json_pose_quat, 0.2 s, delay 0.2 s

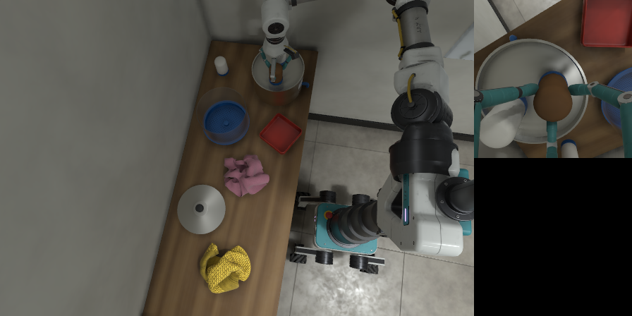R 398 -503 194, 0 0 -100, 89 46 0, 44, tips 0 -29 199, 24 16 199, -25 13 199. Base. Camera 325 131 1276, 15 -25 -96, -98 -13 -12
{"arm": {"position": [0.398, -0.503, 0.194], "rotation": [0.002, 0.519, 0.855, -0.001], "gripper": 0.044, "thumb": [0.000, -0.029, 0.199], "index": [0.024, 0.016, 0.199], "middle": [-0.025, 0.013, 0.199]}, "base": [0.000, 0.000, 0.000]}

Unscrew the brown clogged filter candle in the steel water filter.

{"arm": {"rotation": [0.001, 0.031, 1.000, -0.001], "gripper": 0.030, "thumb": [0.000, -0.009, 0.193], "index": [0.001, -0.003, 0.191], "middle": [0.003, 0.002, 0.190]}}
